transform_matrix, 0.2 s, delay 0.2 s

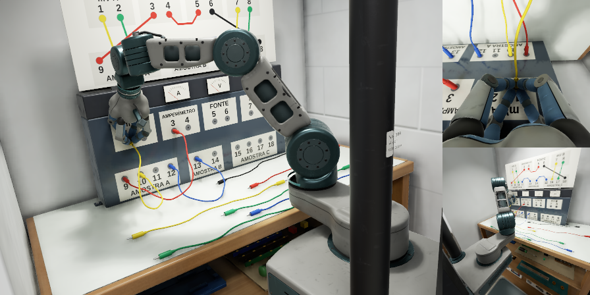R 674 253 205, 55 -3 -84, 63 67 39, 11, tips 0 -16 157, 16 0 157, 0 13 156, -14 0 156. Base. Camera -341 549 441, 83 -49 -28, -53 -84 -10
matrix: -0.550 0.631 0.546 0.674 0.740 0.672 -0.031 0.253 -0.387 0.387 -0.837 0.205; gripper: 0.011; thumb: 0.000 -0.016 0.157; index: 0.016 0.000 0.157; middle: 0.000 0.013 0.156; ring: -0.014 0.000 0.156
base: 0.000 0.000 0.000

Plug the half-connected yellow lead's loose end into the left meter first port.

matrix: -0.550 0.631 0.546 0.674 0.740 0.672 -0.031 0.252 -0.387 0.387 -0.837 0.205; gripper: 0.024; thumb: 0.000 -0.019 0.157; index: 0.019 0.000 0.157; middle: 0.000 0.024 0.159; ring: -0.023 0.000 0.159
